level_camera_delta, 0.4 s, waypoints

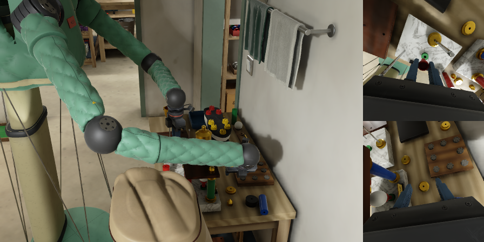R 215 871 1219, -6 78 62, 100 2 7, 60. L -27 855 1448, 0 100 1, 39 1 -92, 25. Base. Camera 980, 0 46 89, 100 0 0

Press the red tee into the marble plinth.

R490557489503492498500 L495519489500500499475 B500500500
